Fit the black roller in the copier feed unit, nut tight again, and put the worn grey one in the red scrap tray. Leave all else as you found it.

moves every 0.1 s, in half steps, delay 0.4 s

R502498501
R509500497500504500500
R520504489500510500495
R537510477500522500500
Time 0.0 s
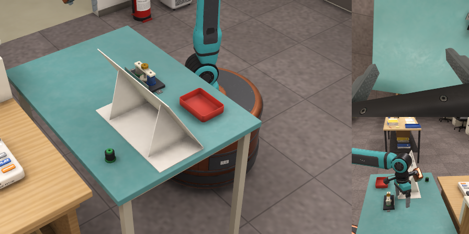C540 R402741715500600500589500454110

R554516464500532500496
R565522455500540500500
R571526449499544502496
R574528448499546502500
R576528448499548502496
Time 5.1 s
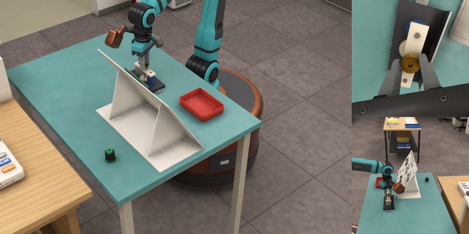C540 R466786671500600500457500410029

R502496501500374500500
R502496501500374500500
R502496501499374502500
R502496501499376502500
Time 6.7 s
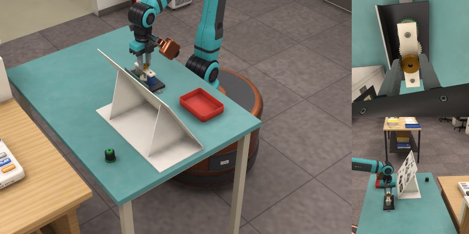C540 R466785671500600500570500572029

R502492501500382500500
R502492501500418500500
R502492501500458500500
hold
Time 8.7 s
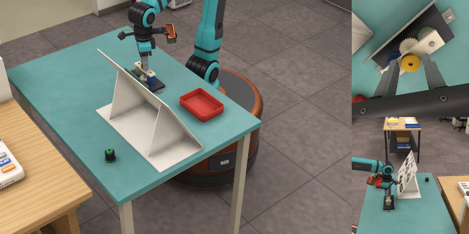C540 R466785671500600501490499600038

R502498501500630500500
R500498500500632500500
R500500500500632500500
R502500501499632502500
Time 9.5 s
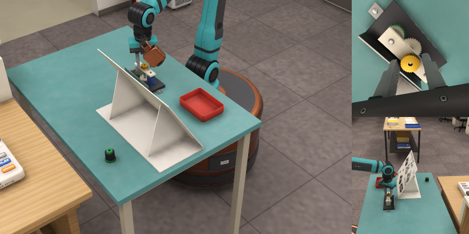C540 R466785671501600500599499515038

R502498501500632500500
R502498501500630500500
R501498503500630500500
R502498501500630500500
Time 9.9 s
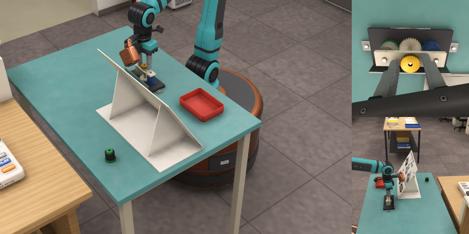C540 R466785671500600500573500431038

R502498501502632501500
R502498501502632501500
R502500501502630501500
R502500501500630500500
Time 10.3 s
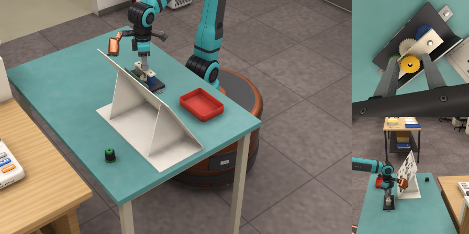C540 R466785671501600500500499400038

R502500501500630500500
R499498502501632498500
R499498502501632498500
R500498500501626498500
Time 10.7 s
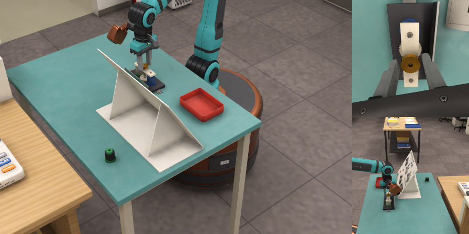C540 R466785671500600500428500431038

R502498501500596500500
R502498501500560500484
R501498503500528500500
hold
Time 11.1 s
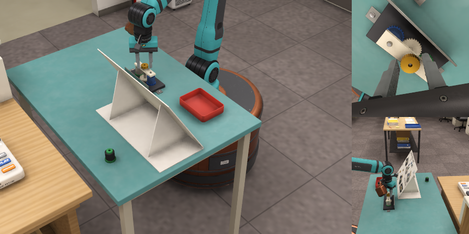C540 R466785671500600500400500504038

R502498501498482499500
R502498501500452500500
R502498501500416500500
R502498501500392500490
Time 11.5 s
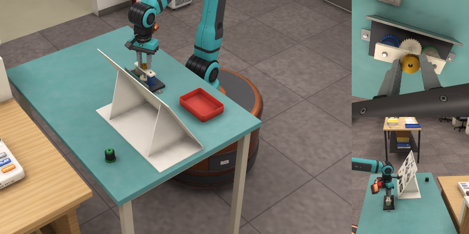C540 R466785671500600500408500539029

R502498501500376500500
R502498501500372500500
R502498501500370500500
R502498501500370500500
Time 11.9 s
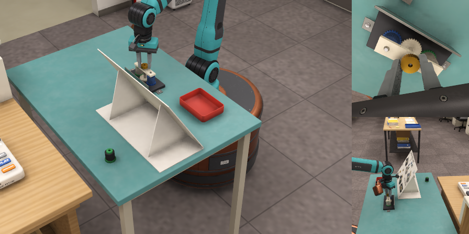C540 R466785671500600500400500508029

R502498501500370500500
R502498501500372500500
R502496501500372500500
R502496501500370500500
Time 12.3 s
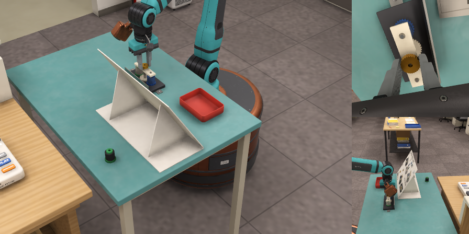C540 R466785671500600500417500443029

R502496501500370500500
R502496501500370500500
R502496501500370500500
R502496501500370500500
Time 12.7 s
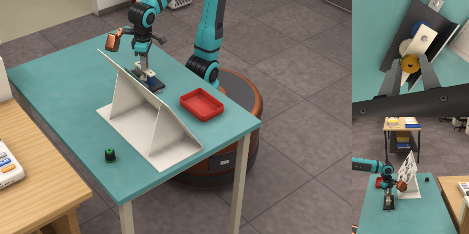C540 R466785671500600500492500400029

R500496500500370500500
R500496500500372500500
R502496501500372500500
R502496501498370499500
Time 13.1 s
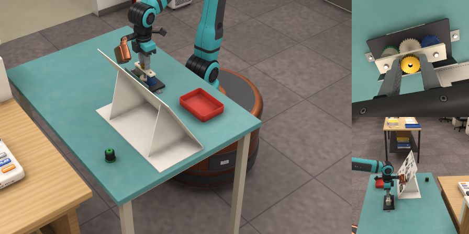C540 R466785671500600500566500425029

R502494501498370499500
R502494501498370499500
R502494501500370500500
R502494501500370500500
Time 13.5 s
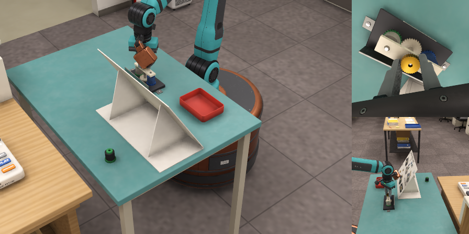C540 R466785671500600500600500495029

R502494501500370500500
R502494501500372500500
R502494501500372500500
R502494501500372500500
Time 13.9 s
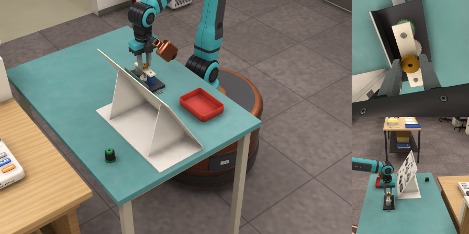C540 R466785671500600500573500568029

R502494501500370500500
R502494501500378500500
R502494501500414500500
hold
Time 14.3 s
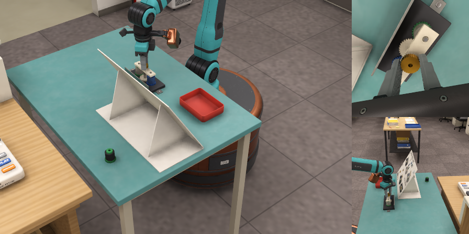C540 R466785671500600500503500600029

R502494501500488500500
hold
hold
R502498501
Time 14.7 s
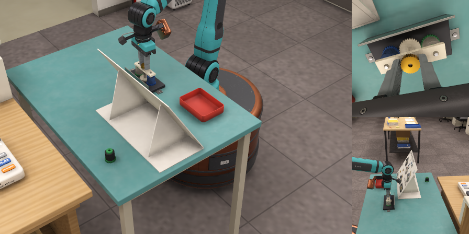C540 R466785671500600500443500582029

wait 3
R502496501500504500510
R502494501500514500509
R502494501500552500500
R502496501500592500500
R502498501498620499500
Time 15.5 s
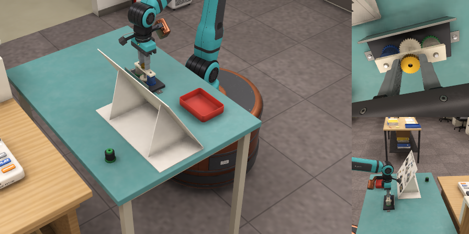C540 R466785671500600500439500579029

R502498501498628499500
R501498503500630500500
R501498503500632500500
R501500503500632500500
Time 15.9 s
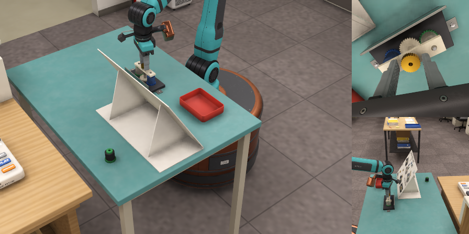C540 R466784671500600501471500596038

R502500501499632502500
R502498501500630500500
R502498501500630500500
R501498503498630499500
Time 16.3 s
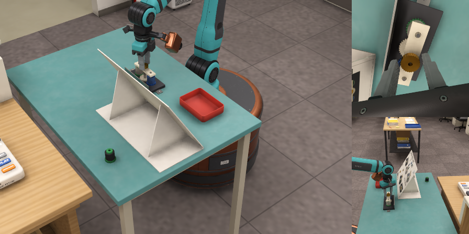C540 R466785671500600500549499587038

R500498500499632502500
R502498501499632502500
R502498501499632502500
R502500501500630500500
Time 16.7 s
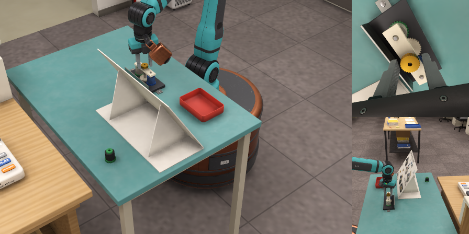C540 R466785671501600501597499525038

R501500503500630500500
R502500501500630500500
R502498501500630500500
R502498501500630500500
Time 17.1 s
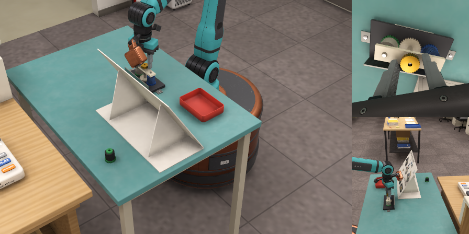C540 R466785671500600500585500447038

R499498502502632501500
R501498503502632501500
R502498501502632501500
R502498501500630500500
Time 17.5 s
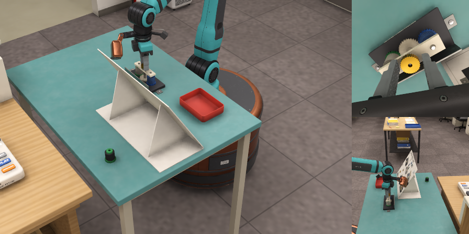C540 R466785671501600499521499402038

R502498501500630500500
R502500501501630498500
R502500501501630498500
R500500500501632498500
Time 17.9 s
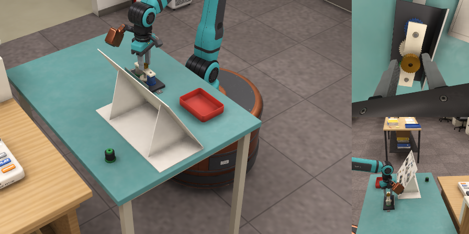C540 R466785671500600500452500412038

R500498500500626500500
R502498501500596500500
R501498503500560500484
R501498503501530498500
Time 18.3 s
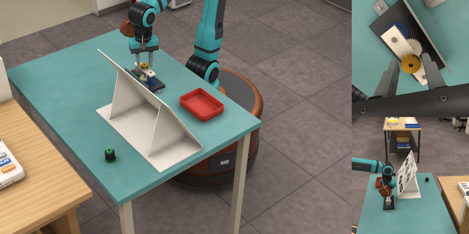C540 R466785671500600500404500474038

R502498501501510498500
R502498501500482500500
R502498501500452500500
R502498501500416500490
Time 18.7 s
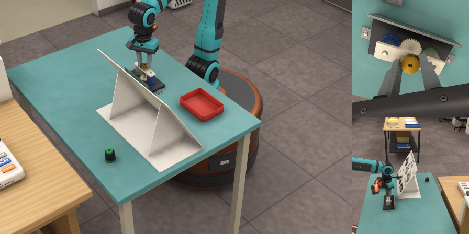C540 R466785671500600500407500536029

R502498501500392500500
R502498501500376500500
R502496501500372500500
R502496501500370500500
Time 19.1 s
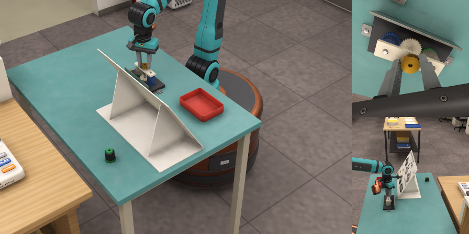C540 R466785671500600500405500530029

R502496501500370500500
R502496501500370500500
R502496501500370500500
R502496501500370500500
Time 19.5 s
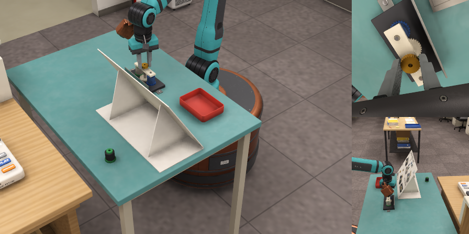C540 R466785671500600500412500452029

R502496501500372500500
R502496501500372500500
R502496501500370500500
R502496501500370500500
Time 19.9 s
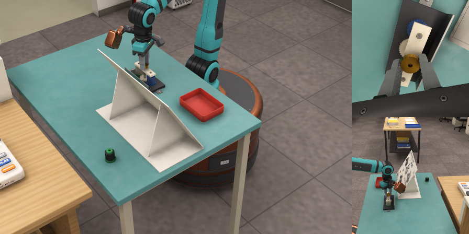C540 R466785671500600500474500404029

R502496501500370500500
R502494501500370500500
R502494501500370500500
R502494501500370500500
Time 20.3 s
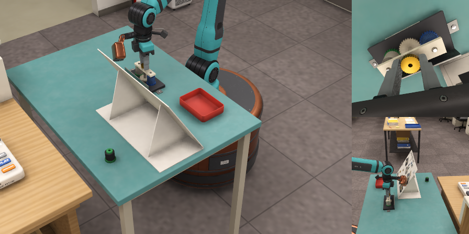C540 R466785671500600500542500409029

R502494501500372500500
R502494501500372500500
R502494501500370500500
R502494501500370500500
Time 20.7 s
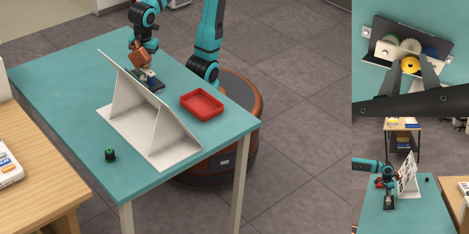C540 R466785671500600500597500476029

R502494501500370500500
R502494501500372500500
R502494501500370500500
R502494501500370500500
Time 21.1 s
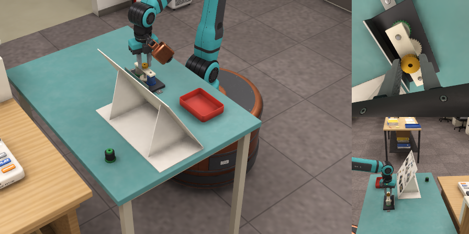C540 R466785671500600500585500553029

R502492501500370500500
R502492501500372500500
R502492501500378500500
R502492501500414500500
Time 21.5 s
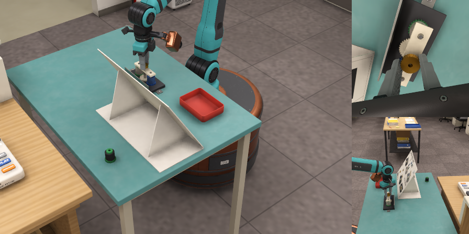C540 R466785671500600500522500598029

hold
hold
hold
hold
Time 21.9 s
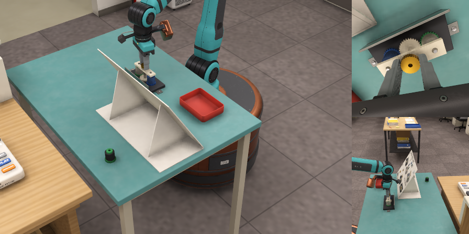C540 R466785671500600500448500585029

R502498501
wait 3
R502496501500504500510
R502494501500514500509
R502494501500550500500
R502496501500590500500
R502498501500620500500
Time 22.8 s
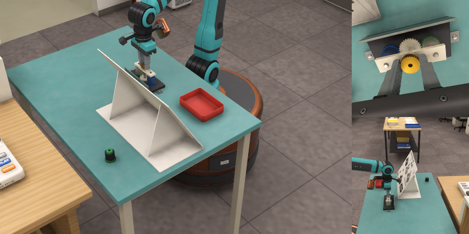C540 R466785671500600500439500579029

R502498501498630499500
R501498503498632499500
R501498503498632499500
R501498503500632500500
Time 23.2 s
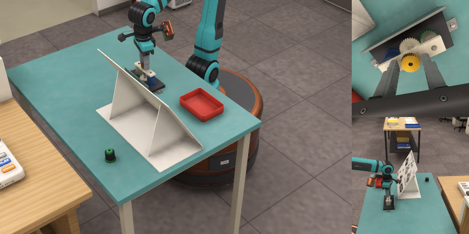C540 R466784671500600500470500595038

R500498500500632500500
R500498500500630500500
R502500501499630502500
R502500501499630502500
